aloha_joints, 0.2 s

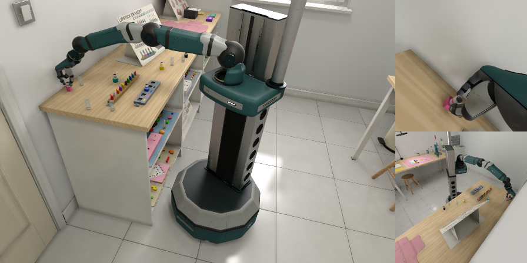R joints 59 77 34 32 0, 488 -673 842, 0 0 -100, 52 -86 0, 10, tips 15 29 124, 15 65 126, 7 43 73. Torso joints 619. Base. Camera 947 610 1526, -60 -51 -62, -68 73 6
[1.024, 1.344, 0.590, 0.562, 0.004, 0.11, 0.015, 0.029, 0.124, 0.015, 0.065, 0.126, 0.007, 0.043, 0.073, 0.619, 0.000, 0.000, 0.000]

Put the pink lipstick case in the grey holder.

[1.023, 1.329, 0.615, 0.553, 0.005, 0.04, 0.015, 0.033, 0.124, 0.016, 0.058, 0.125, 0.007, 0.043, 0.074, 0.619, 0.000, 0.000, 0.000]
